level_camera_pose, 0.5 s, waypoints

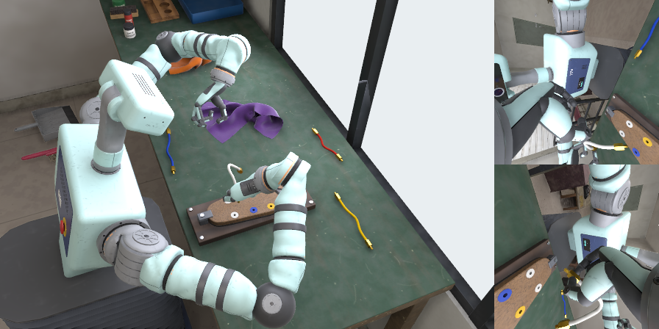R -28 930 746, -23 79 57, -93 0 -37, 2, tips 17 28 90, 15 48 92, 5 38 53. L -91 843 905, 22 82 -53, 93 0 37, 15, tips 14 -20 91, 14 -59 92, 5 -37 63. Base. Camera 1084, 0 74 67, 100 0 0
R493733436477579557407500463002t500500500i500500500m500500500 L477711476522582447593500537015t500500500i500500500m500500500 B500500500

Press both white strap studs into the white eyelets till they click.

R493733436477579557407500463000t499511494i503489493 L489726469518547414598485513023t499506500i499496500
